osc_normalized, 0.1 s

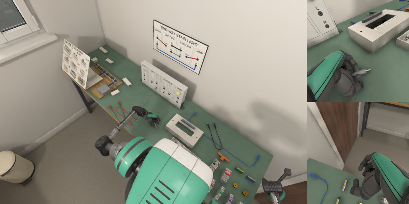R 458 -396 175, 47 24 -85, 1 -96 -26, 14, tips 18 26 107, 17 67 108, 6 43 74, -10 40 66, -22 39 60. L 382 366 -3, -14 -42 -90, -95 31 1, 0, tips 18 -34 106, 19 -56 107, 6 -44 71, -10 -40 63, -21 -39 57. Base. Camera -102 -24 1146, 45 39 -80, 68 -74 2

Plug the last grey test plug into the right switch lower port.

[0.000, 0.000, 0.000, 0.000, 0.000, 0.000, 0.70, 0.000, 0.000, 0.000, 0.000, 0.000, 0.000, 0.000, 0.000, 0.000, 0.000, 0.000, 0.000, 0.000, 0.000, 0.000, 0.000, 0.000, 0.021, 0.000, 0.000, 0.000, 1.00, 0.001, -0.008, -0.001, 0.000, 0.006, 0.002, 0.000, 0.000, -0.006, 0.000, 0.000, 0.000, 0.005, -0.006, -0.010, 0.000, 0.000, 0.000]
